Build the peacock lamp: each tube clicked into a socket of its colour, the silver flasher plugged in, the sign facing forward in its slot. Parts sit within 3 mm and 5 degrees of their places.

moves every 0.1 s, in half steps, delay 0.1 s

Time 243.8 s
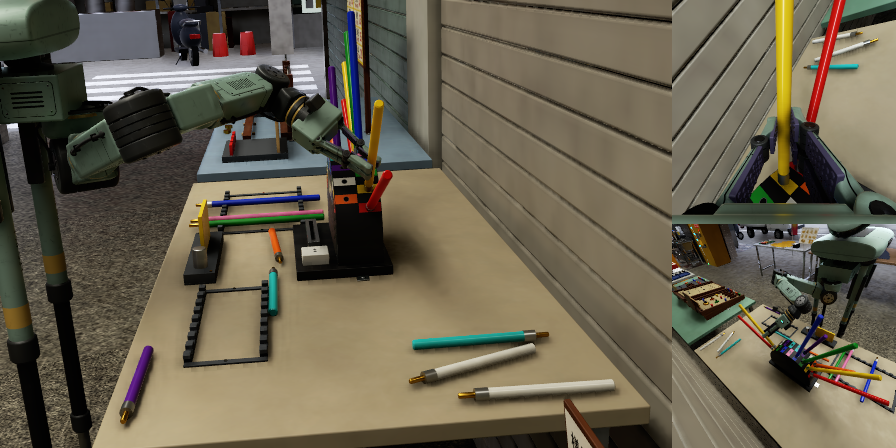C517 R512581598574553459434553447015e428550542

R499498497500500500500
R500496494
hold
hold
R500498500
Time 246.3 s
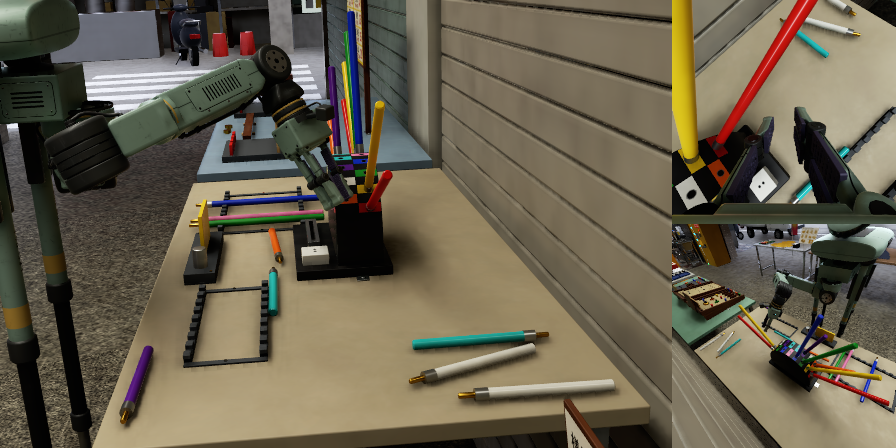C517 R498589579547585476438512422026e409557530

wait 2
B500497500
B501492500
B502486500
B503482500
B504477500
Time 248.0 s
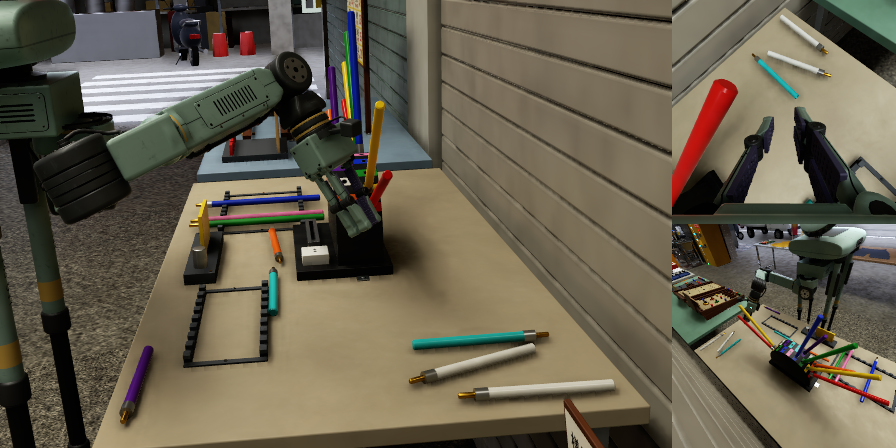C517 R509589540547585476438512422026e420557490

B507459500
B507462500
R499500502 B507464500
B506468500
B505472500
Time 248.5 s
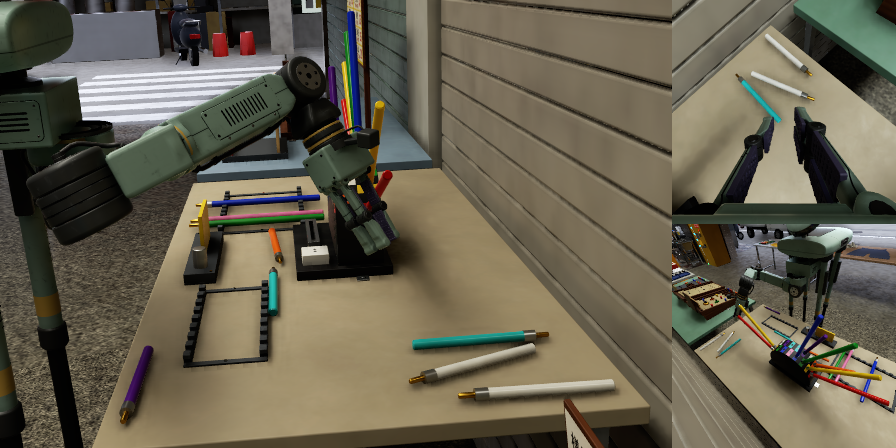C517 R515589519547585476438512422026e426557470

B504477500
B503482500
B502487500
B501493500
hold
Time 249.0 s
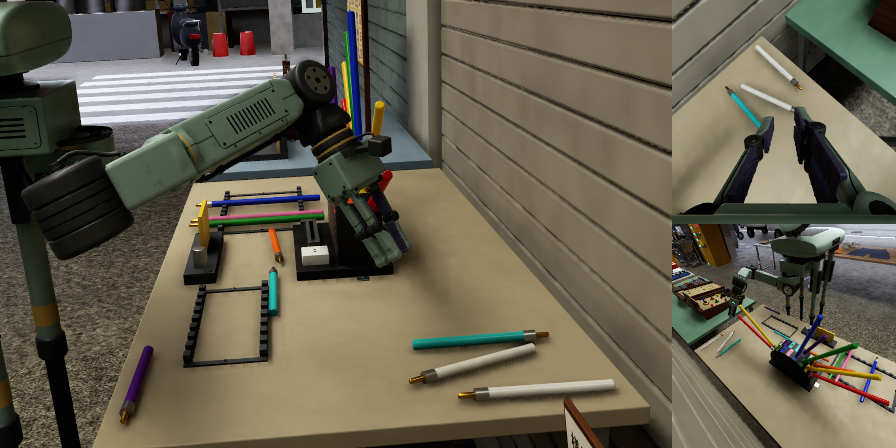C517 R518589508547585476438512422026e429557459

hold
hold
hold
hold
R515508493499498502500
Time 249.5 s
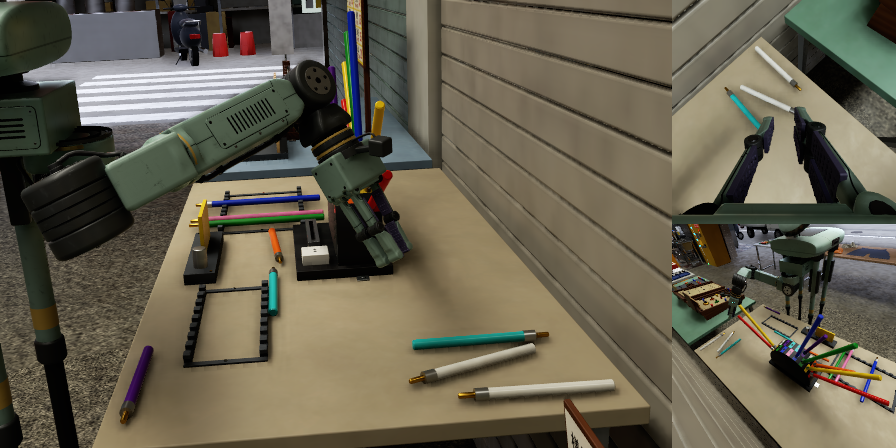C517 R518589508547585476438512422026e429557458

R536516483500494506500
R562532469502482518500
R581542459504470531500
R592550452505462538500
R595554449507456541500
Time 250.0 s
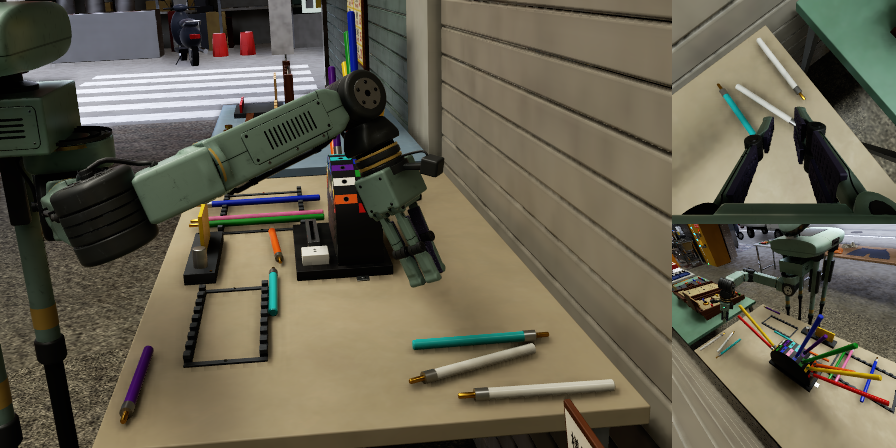C517 R532596501535592484450504414026e435560460

R590556449506454536500
R588560451505452534500
R579564456504450529500
R571568462502448524500
R554568475502458518500
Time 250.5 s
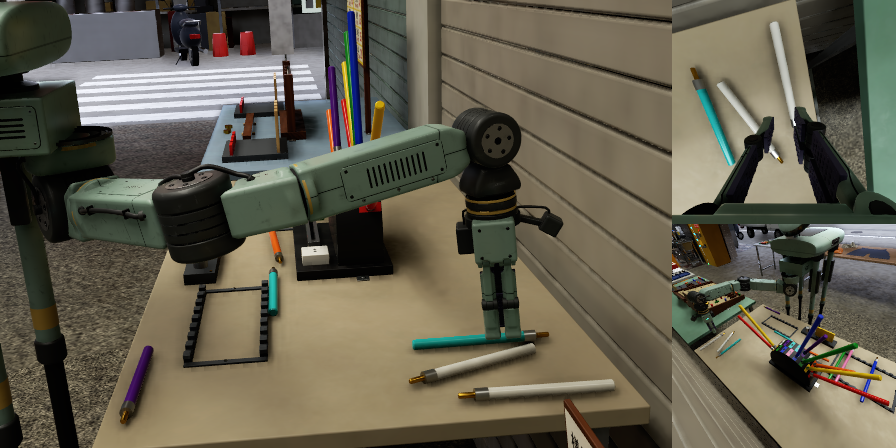C517 R554611488508600499489500401026e459566475

R538562484500470511500
R517548493498484506500
R508532496
R502516501
hold
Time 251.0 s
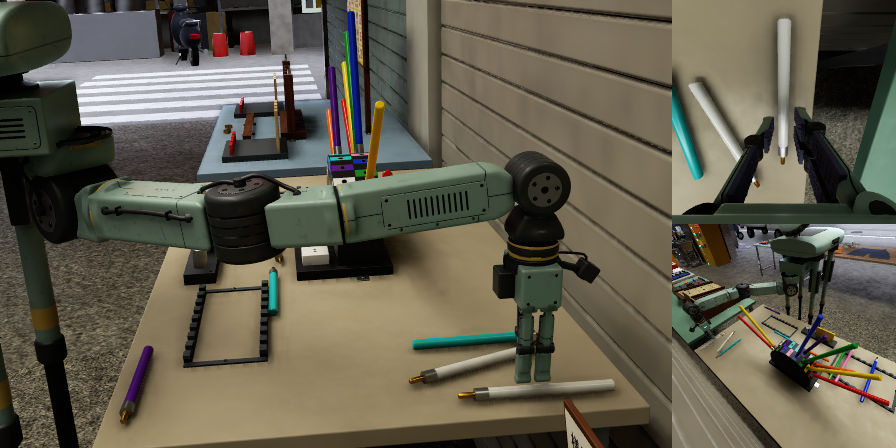C517 R560624485499600500508500400026e471571487

hold
hold
R500510500
R497522501503502499500
R497532501
R500534500
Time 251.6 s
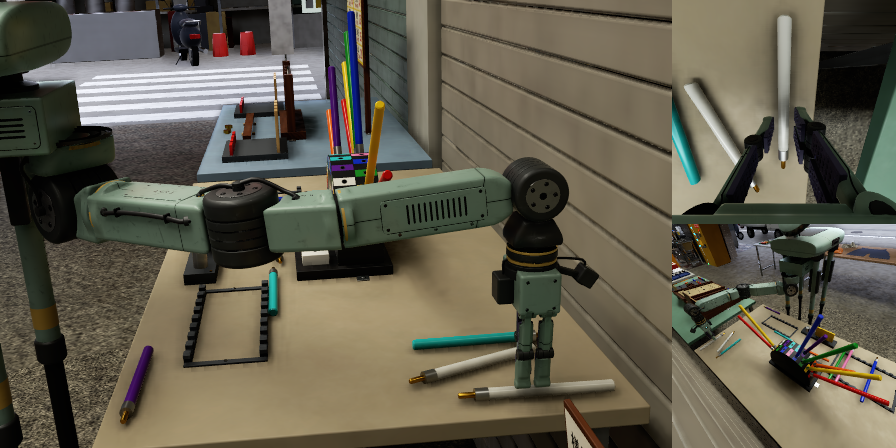C517 R560627485500600500507500400026e470573486

R500526500
R500514500500500500474
R500504500
hold
hold
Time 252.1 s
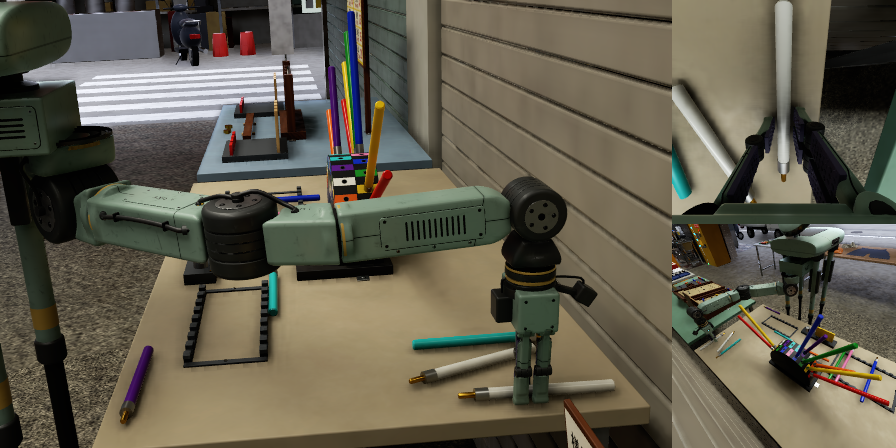C517 R560632485500600501507501400021e470576485

hold
hold
hold
hold
R500496500
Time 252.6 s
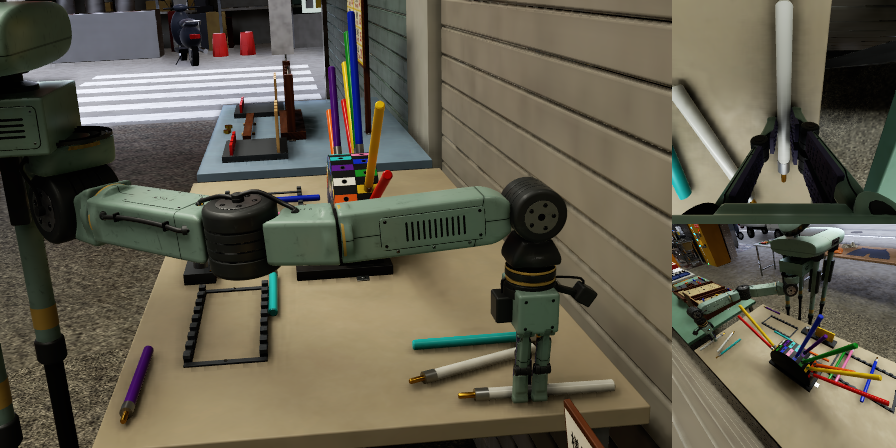C517 R560632485500600501507501400015e470576485

R500480500
R496462499500498500500
R481440500501488496500
R461428503505476493500
R435426515509460486500
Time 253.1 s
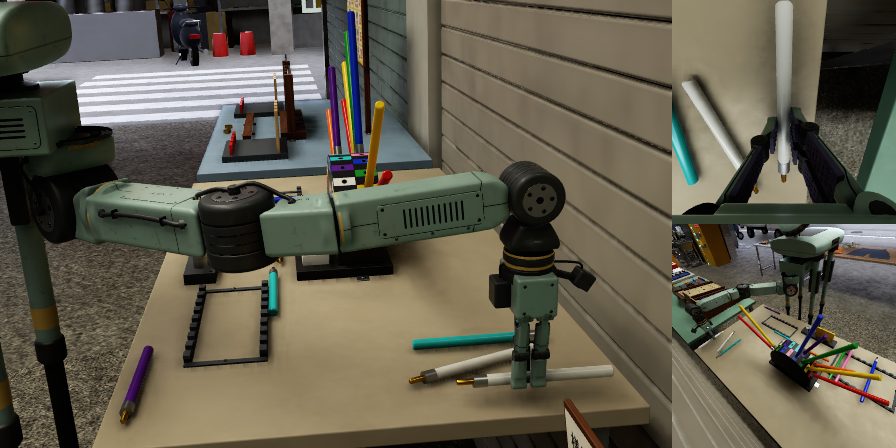C517 R559625486501600501510501401015e468572483

R413436535511444483500e403500410
R401446556511434481500
R402452571511432483500
R406456585509432486500
R411458594507434487500
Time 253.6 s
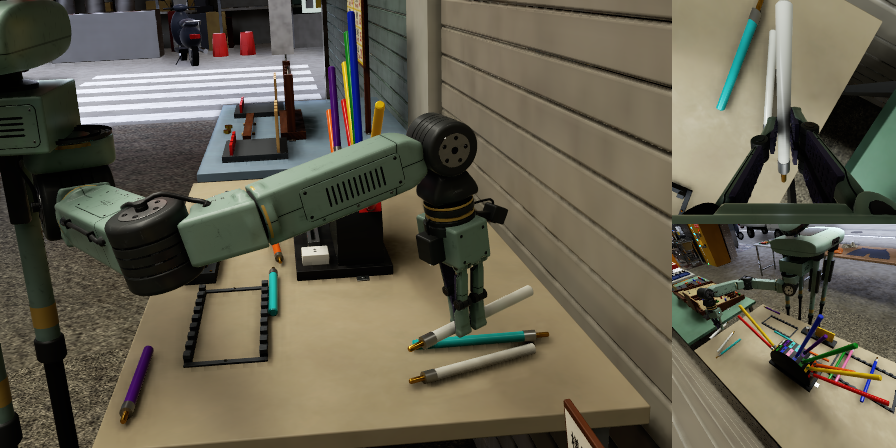C517 R538609496514598511555502417015e445571464

R418462598507440487500
R420462605507442486500
R426462607507448486500
R428462612505450485500
R431462616505454487500
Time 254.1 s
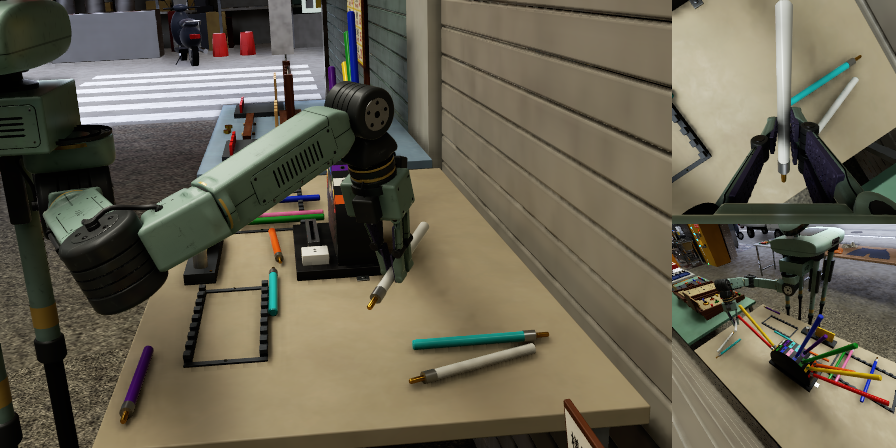C517 R517599521518595524589494455015e436573459

R436462615507460487500
R439464616508464488500e534504517
R440464619509468486500
R444464622509470486500
R446464621511474487500
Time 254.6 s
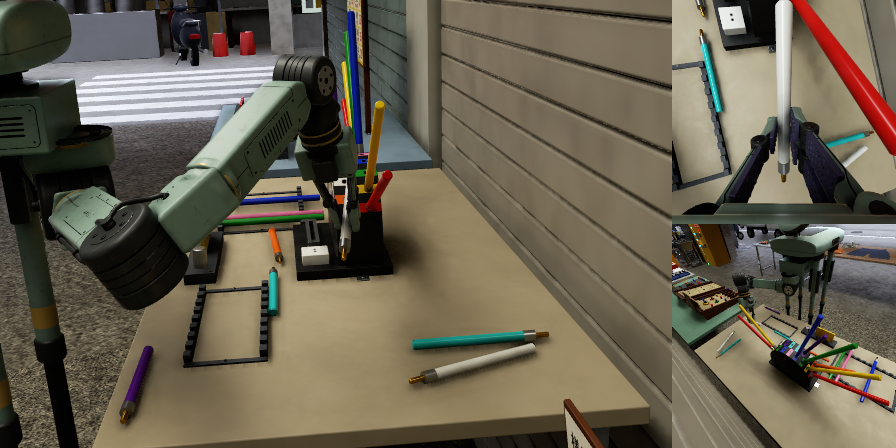C517 R500589551520592535598483488015e443573462

R449464624511478487500
R454466624512482485500
R455464626514484486500
R459466628516486485500
R463466627516490485500
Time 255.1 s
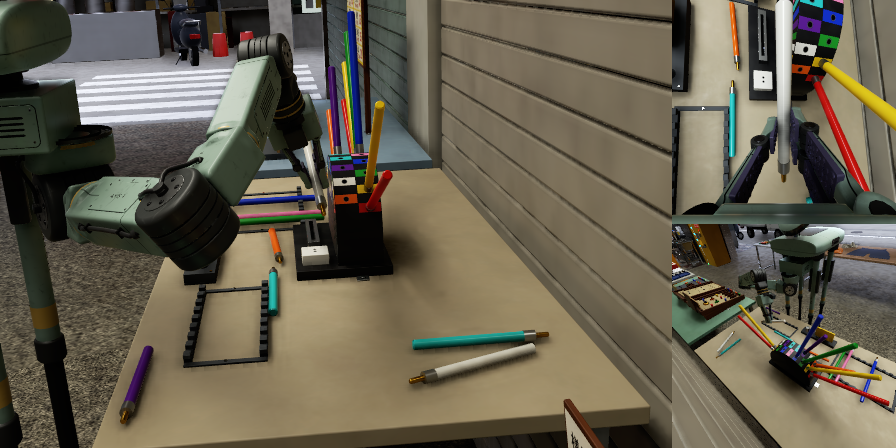C517 R487580583524585546596471504015e457565473

R464466630518494485500
R468466631521498484500
R472468630521500482500
R476468632521504482500e543448600
R482468634523508483500e541454610
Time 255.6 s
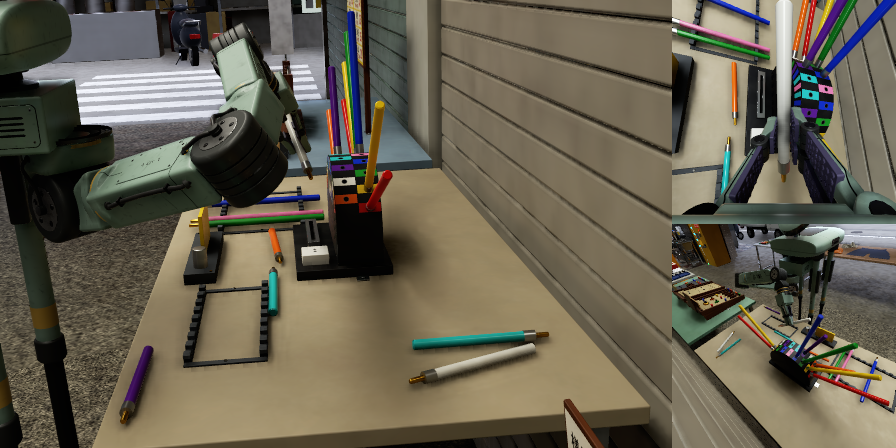C517 R479572616533574559590457503015e471551493

R489472632525512483500e544478626
R492472635525516483500e547496647
R500476638525522483500e540506661
R511480636525528483500e528518671
R528490629524536485500e508512668
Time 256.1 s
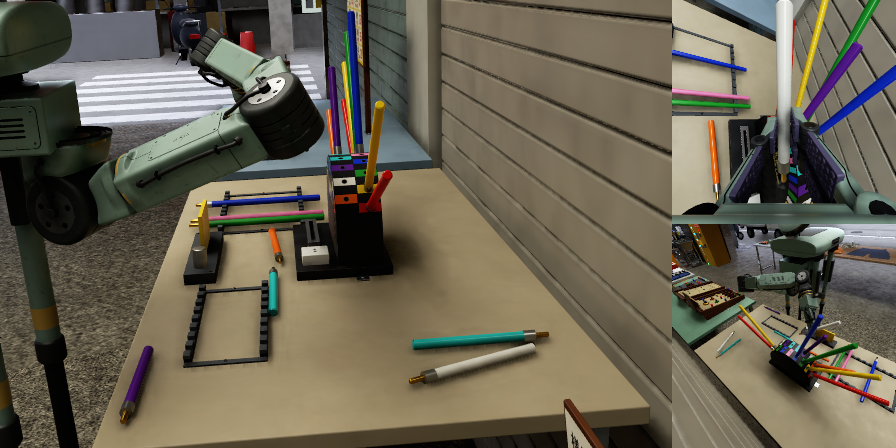C517 R476565650550555566582445484015e482545528

R544500622524544487500e490502658
R561514592522546487500
R570528559522544487500
R567536522517534489500
R548536496511520493500
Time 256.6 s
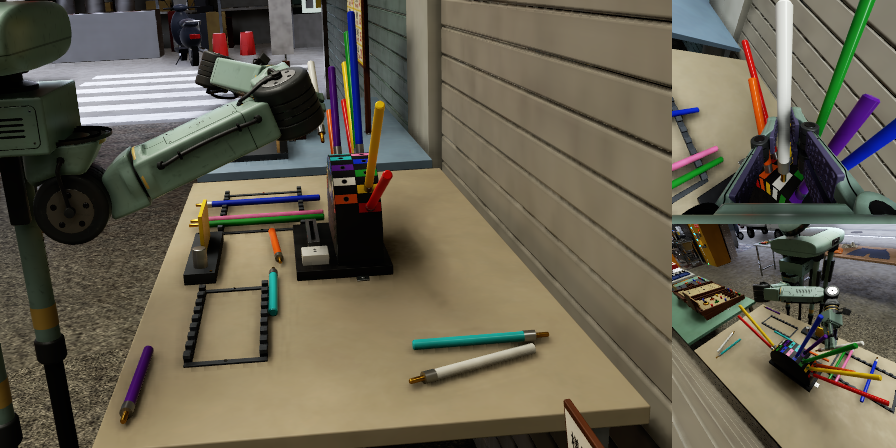C517 R488566677577536552563444446015e481547564

R527530484505510498500
R511520483
R503512491
hold
hold
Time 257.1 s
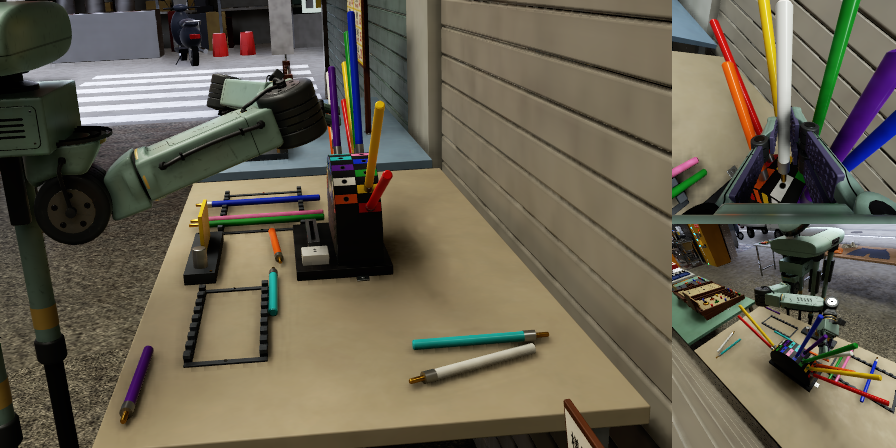C517 R494573674583532546556445438015e482551564

hold
R498506493
R498512489
R500514487
R501512490
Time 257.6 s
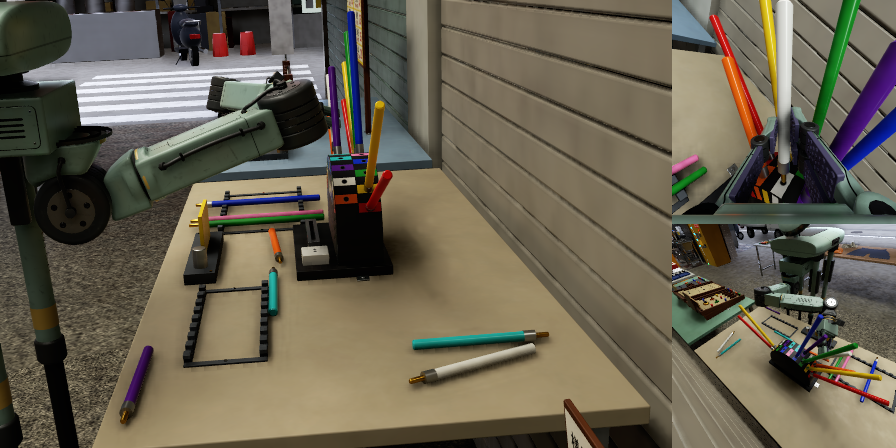C517 R494574673583532546556445438015e482552564

R500516487
R503524480497502501500
R508530477497504503500
R512532479494506504500
R505512493497504501500
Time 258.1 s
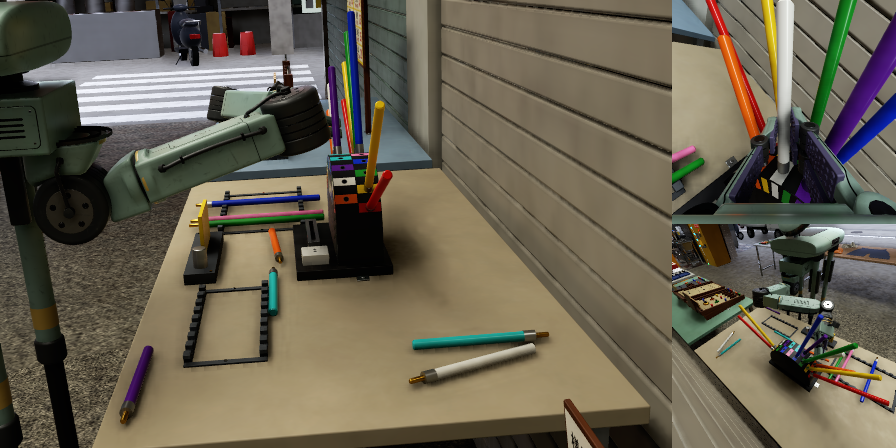C517 R494579670583532545556445438015e483554561

R501498503500500500500
R499494504
R499494504
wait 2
R500496500
R500498500500500500511
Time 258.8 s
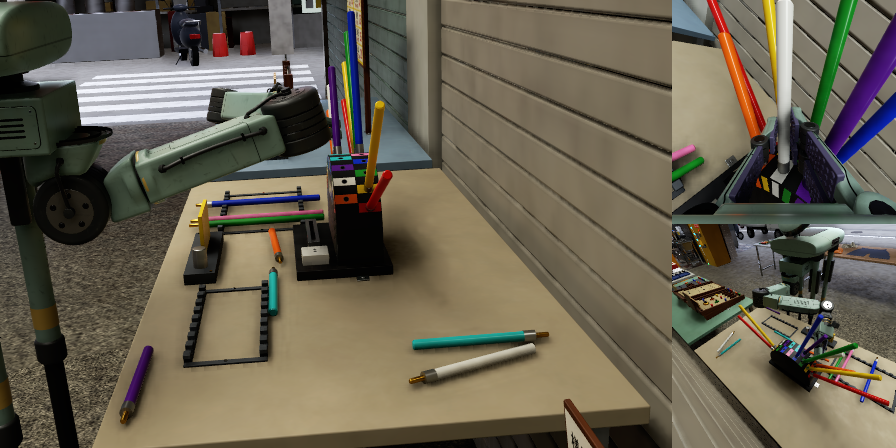C517 R494579670583532546556444438015e483554561

hold
R500498500
hold
R499500497
R484494490
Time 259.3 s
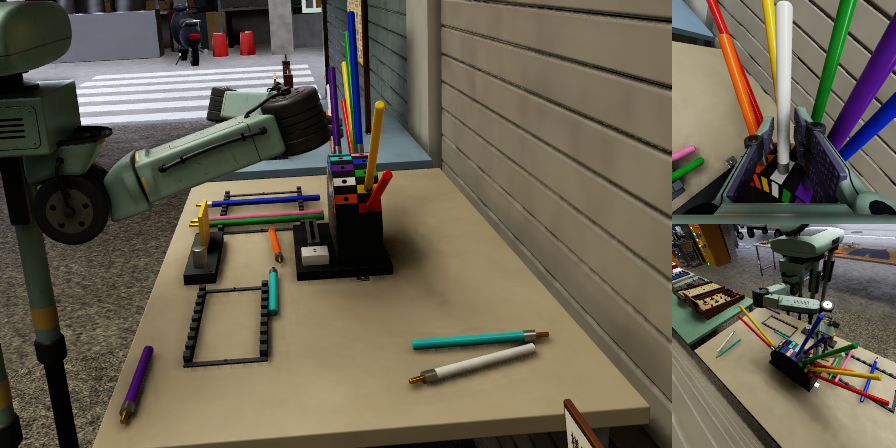C517 R494579670583532546556444438026e483553561

R469488478
R459484454495496502500
R460486428487492508500
R469490397476484513500
R479494376467478516500
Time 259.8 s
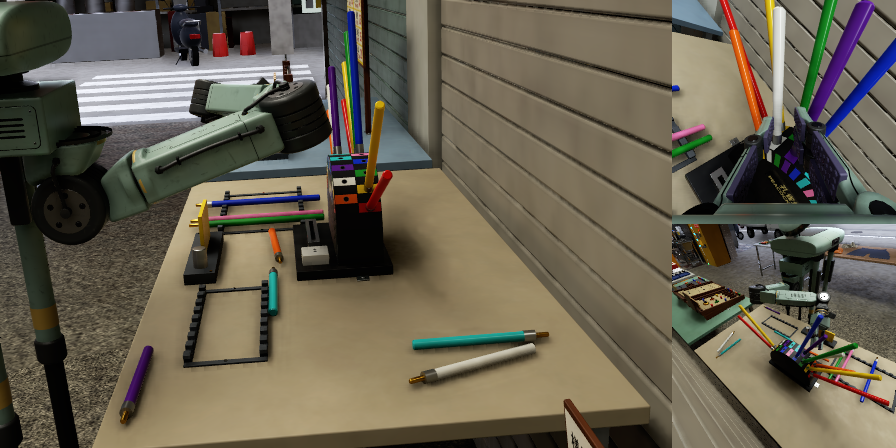C517 R486576658580538547560443444026e484550554

R490498361462474516500
R495502358462470516500
R500504362465468515500
R502506363467468514500
R506508364471468511500e449562350
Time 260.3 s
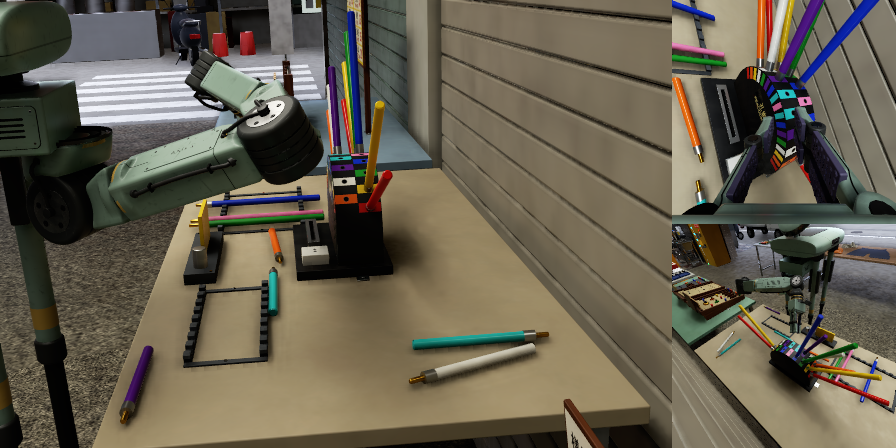C517 R484576623561562549577440481026e481552514

R512510366473468511500e442574365
R517512364474466512500e432580376
R520512367476466513500e430576399
R524514366477466511500e432574418
R528518368475464510500e437564433
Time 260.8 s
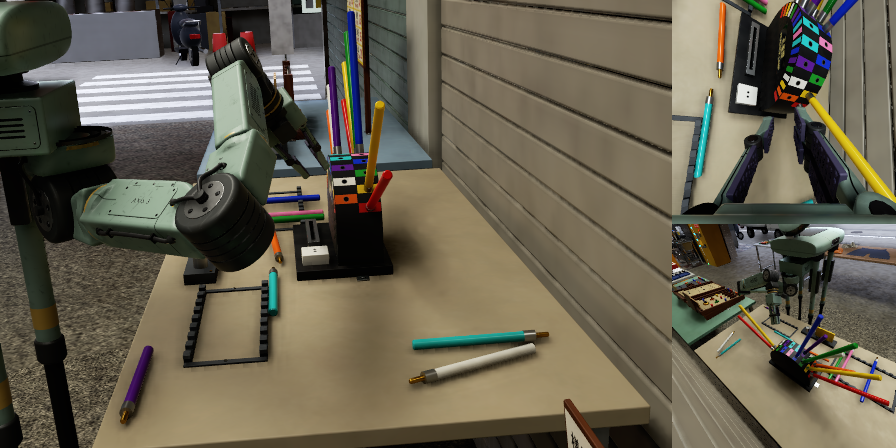C517 R487578588540578548583447517026e465570480

R534520370476464508500e442556448
R541524368476464508500
R546528370476462508500e448510462
R553532377475460510500e448472462
R561534384474460508500e459446473
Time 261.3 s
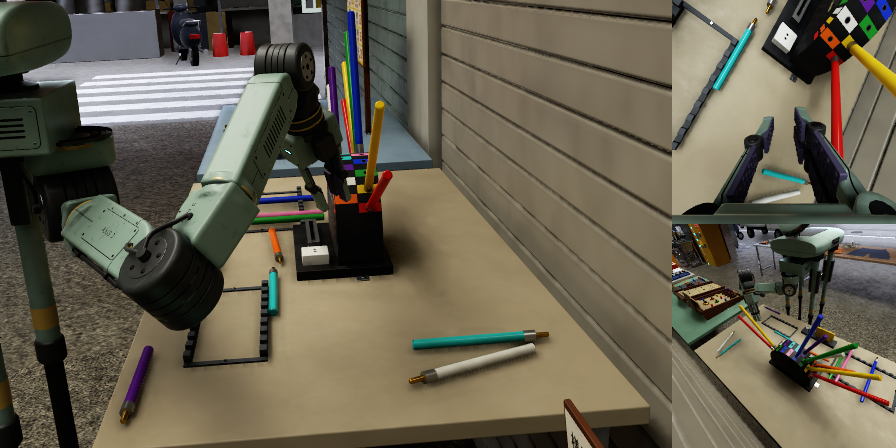C517 R497584555518589541574460554026e450582467

R567538390474460508500e474440484
R578544396474456508500e494432500
R583548411474456508500e517424519
R595554426473452505500e535424534
R603560439473450503500e560450551
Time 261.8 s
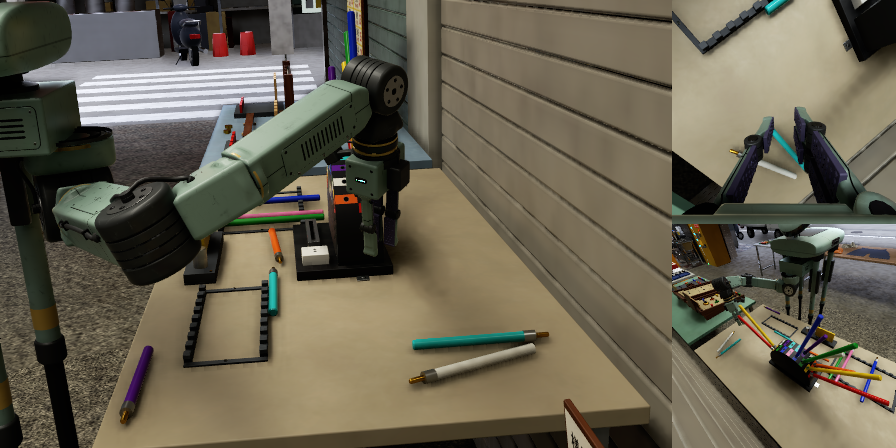C517 R515595529498597523549480585026e446567465

R611566457475448498500e576484561
R614570477479448493500
R616574497485450488500
R610574514488456485500
R587568523490466488500
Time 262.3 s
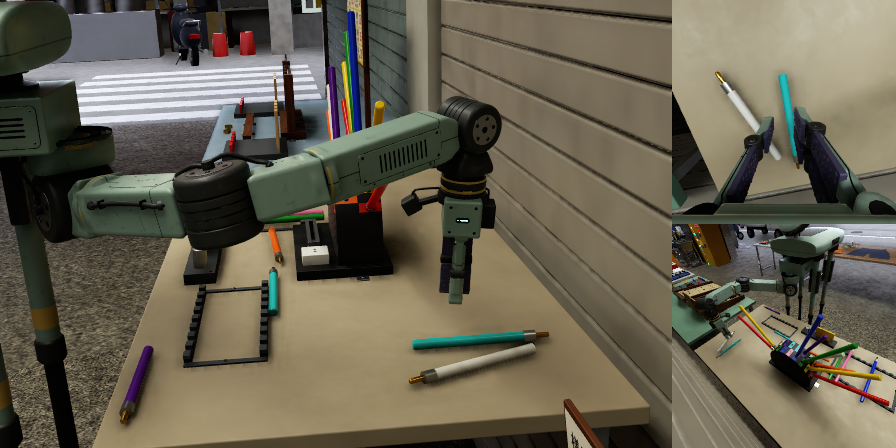C517 R544612521495600505506495600026e464564480

R561558524493478491500
R534544517496488494500
R514528507498496495500
R504514501
hold
